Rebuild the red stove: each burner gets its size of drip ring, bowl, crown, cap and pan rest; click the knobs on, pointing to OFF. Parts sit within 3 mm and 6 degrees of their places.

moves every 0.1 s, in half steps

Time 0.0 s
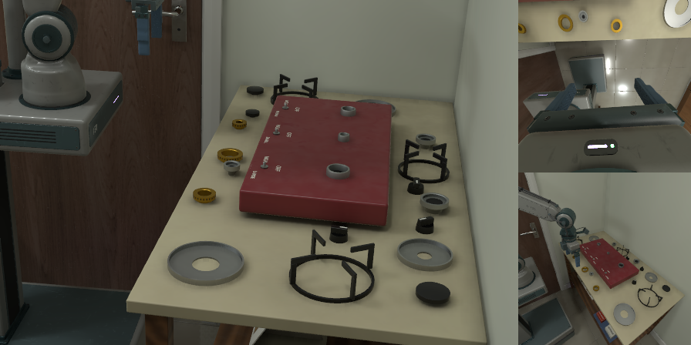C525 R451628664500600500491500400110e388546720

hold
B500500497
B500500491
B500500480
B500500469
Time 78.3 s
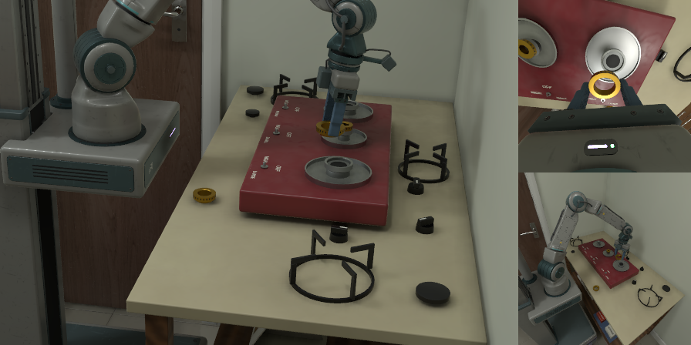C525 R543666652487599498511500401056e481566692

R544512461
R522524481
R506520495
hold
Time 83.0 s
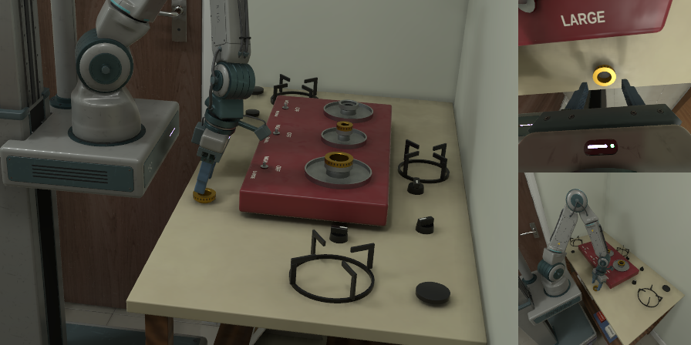C525 R478696646476597504486500401062e477562682

R500536500
R500526500
hold
hold
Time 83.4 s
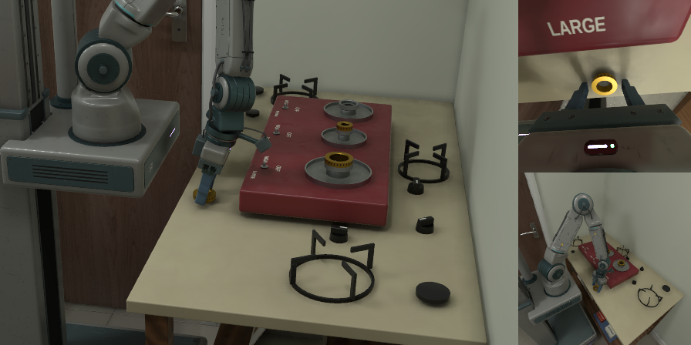C525 R479702646476597504486500401062e482565679

hold
R500500500500502500460
R500500500500500500460
R500500500500500500460
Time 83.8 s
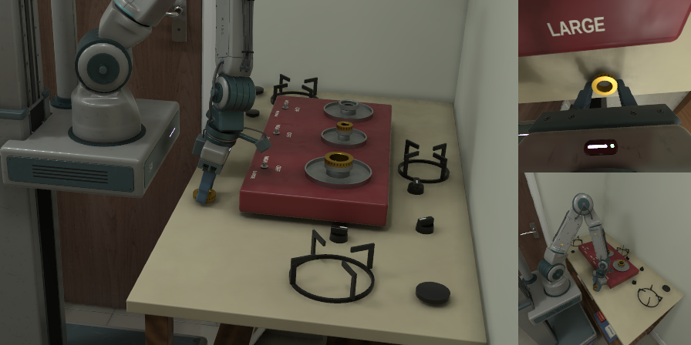C525 R479701646476597504485500401046e482565679

R498500500500500500490
R500492500500500500490
R500476502500500500490
R511458511
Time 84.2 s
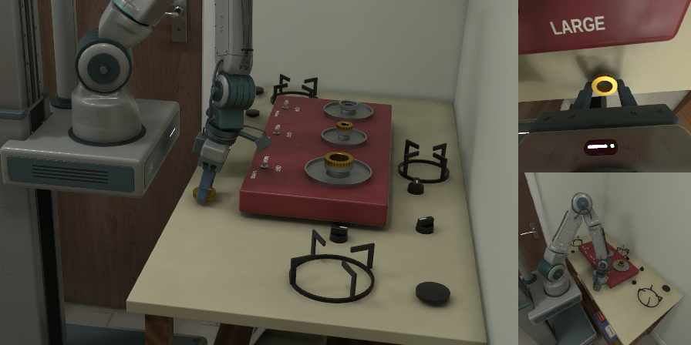C525 R479699646476597504485500401046e480564680

R525442525
R543436544
R557436560
R568444571
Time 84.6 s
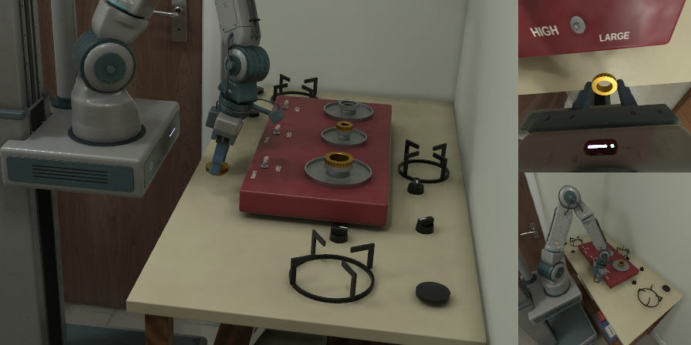C525 R486687654476597504485500401046e469557689

R573452576
R575458578e483500542
R577462580
R577466580
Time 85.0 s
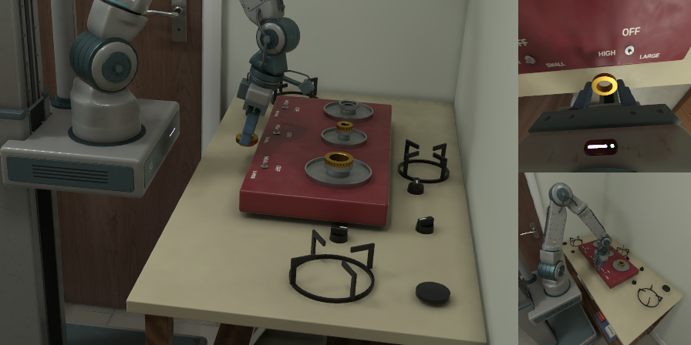C525 R501678670475597504485500401046e464557698

R577470580
R577474580
R580476582
R580476582
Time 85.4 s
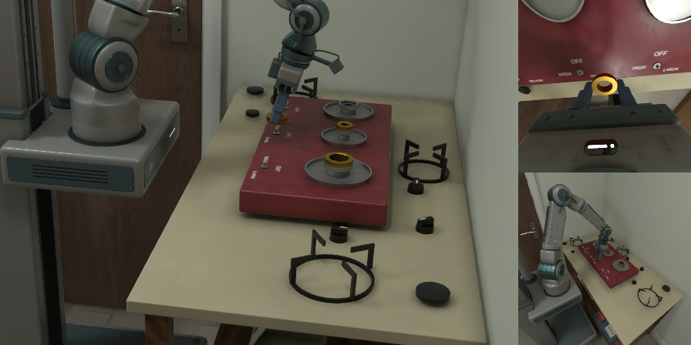C525 R517672688475597504485500401046e466560705

R580478582e527530543
R580480584
R580482584
R580484582
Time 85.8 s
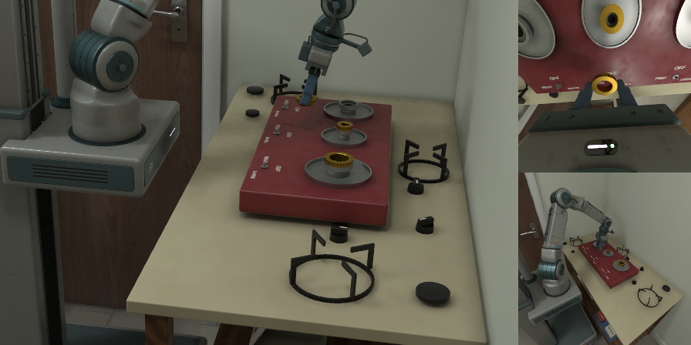C525 R533668705475597503486500401046e473567713

R579486582
R580488584
R580490584500502498500
R577494578e549566529
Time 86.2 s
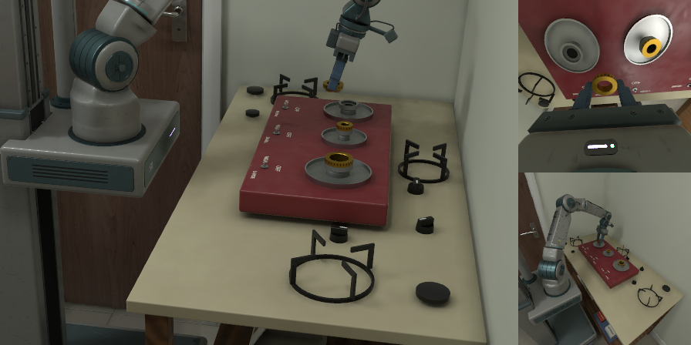C525 R549665723475597503485500401046e482577719

R572500572
R557512558
R532522535
R513522513
